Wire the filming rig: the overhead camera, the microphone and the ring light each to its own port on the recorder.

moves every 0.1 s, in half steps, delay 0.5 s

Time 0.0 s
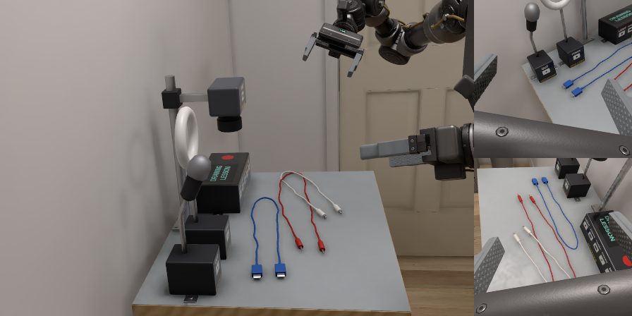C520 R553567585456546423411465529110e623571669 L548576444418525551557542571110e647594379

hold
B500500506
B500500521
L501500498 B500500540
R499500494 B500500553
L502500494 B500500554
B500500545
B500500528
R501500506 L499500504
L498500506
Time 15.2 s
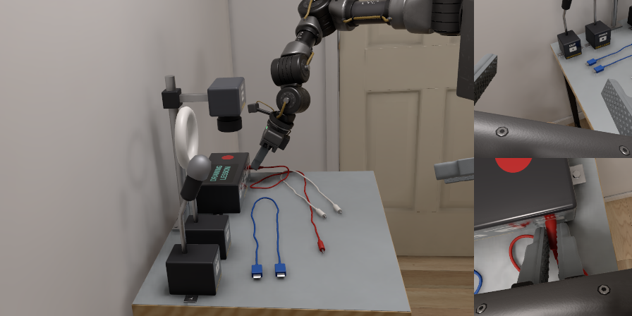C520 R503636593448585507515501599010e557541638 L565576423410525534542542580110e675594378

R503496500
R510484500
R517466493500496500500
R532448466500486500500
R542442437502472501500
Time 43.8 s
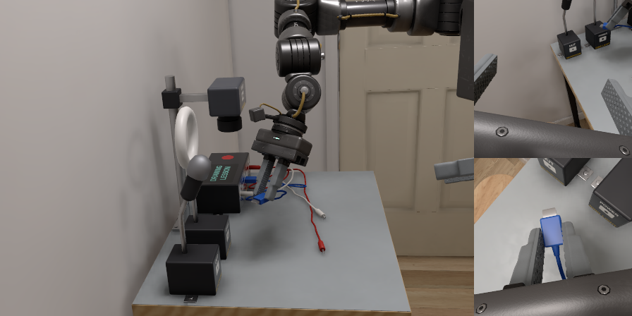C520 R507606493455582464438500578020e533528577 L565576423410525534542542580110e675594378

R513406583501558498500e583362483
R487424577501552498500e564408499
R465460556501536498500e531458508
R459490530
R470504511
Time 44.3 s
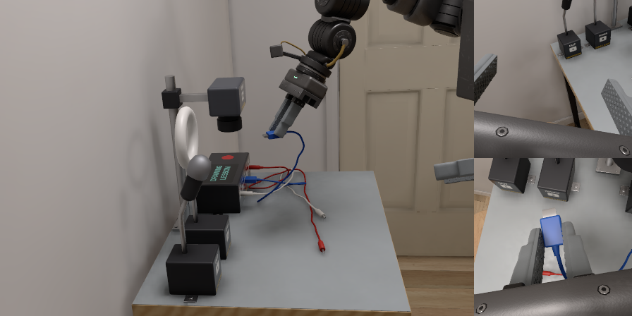C520 R514582510443581487479501598020e541499571 L565576423410525534542542580110e675594378

hold
hold
R503498500
hold
hold
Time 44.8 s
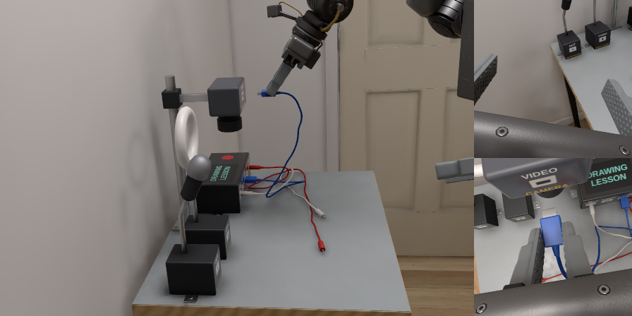C520 R512567525443582508514500599020e553479571 L565576423410525534542542580110e675594378

R496502499
R491502499500502500500
R487500501
R484500501
R484502501
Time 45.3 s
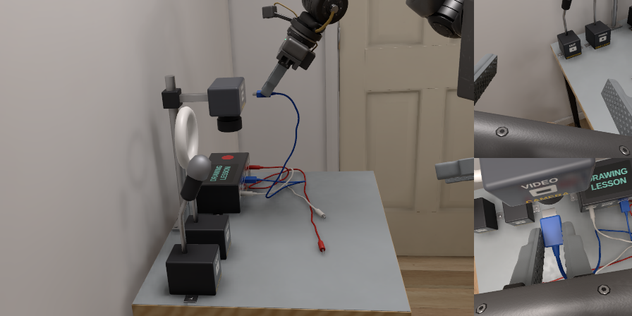C520 R510568526443582508514500599020e553480571 L565576423410525534542542580110e674594378

R487502501499500502500
R489500502
R492500501
R490500503
R489500502
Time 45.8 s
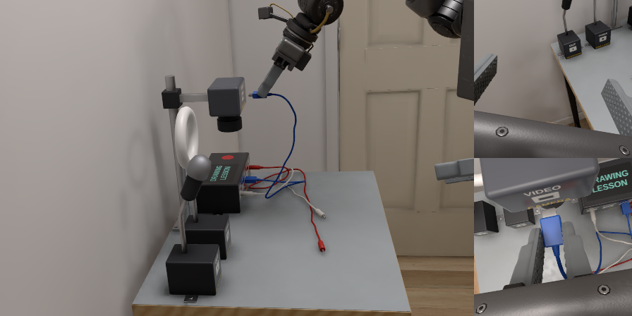C520 R508568525443582508514500599020e552481571 L565576422410525534542542581110e675594378

R488500504
R486500502
R486500502
hold
hold
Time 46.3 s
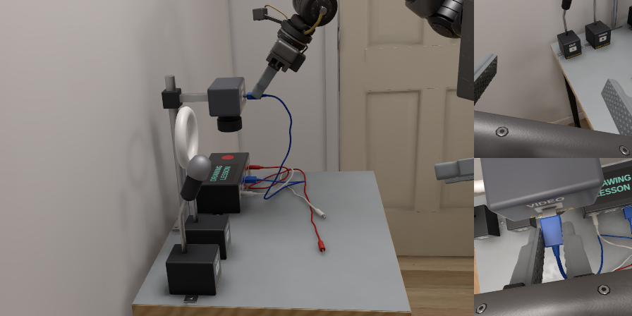C520 R505568526442581508514500599020e551482572 L565576423410525534542542580110e675594378

R494500501
R500500500
R506500499
R511500498
R511498498
hold
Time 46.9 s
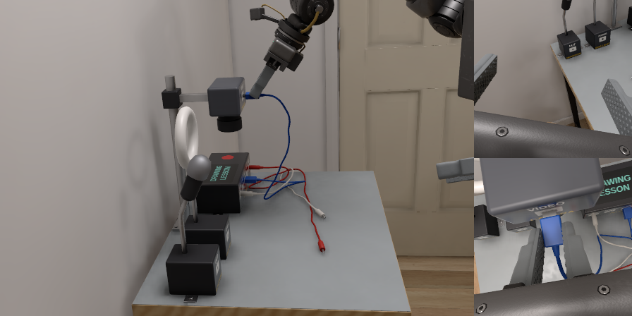C520 R504568526444582508514500599020e551482572 L566576423409525534542542581110e675594378

R498496499
R494498501
R493500503
R493500503
R492500501
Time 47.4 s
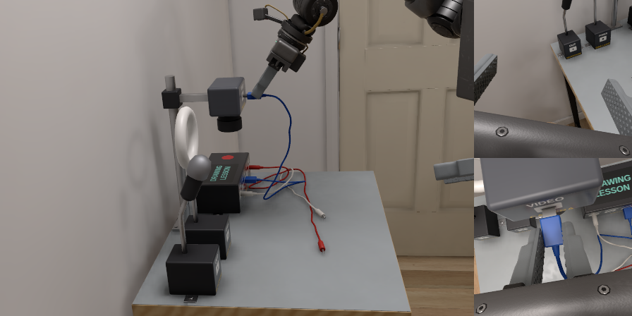C520 R506568526442581508514500599020e552481572 L565576423410525534542542580110e674594378

R489500502
R489500502
R486500502
hold
hold
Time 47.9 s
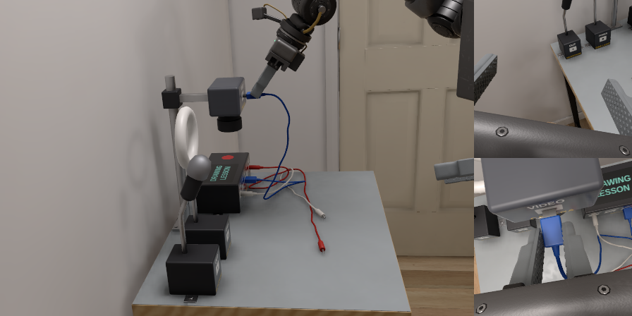C520 R505568526443582508514500599020e551482572 L565576423410525534542542580110e675594378

hold
R494500501
R501500498
R507500497
R511500498
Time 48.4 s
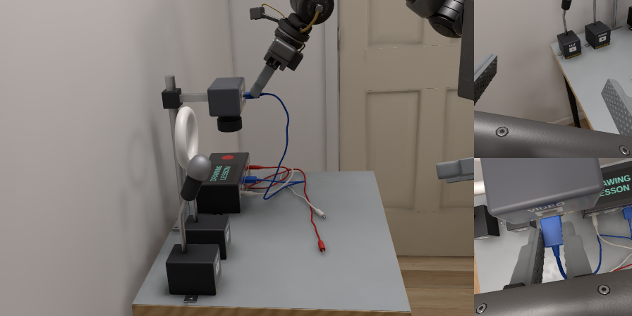C520 R504568526444582508514500599020e551482573 L566576423409525534542542580110e675594378

R511502498
R506506499
R497506500
hold
R493500503
R493498503
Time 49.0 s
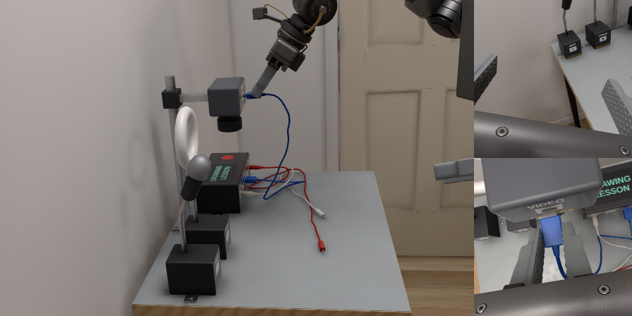C520 R505568526442581508514500599020e551482572 L565576423410525534542542580110e674594378

R492498501
R489498502
R486500502
R483500503
hold
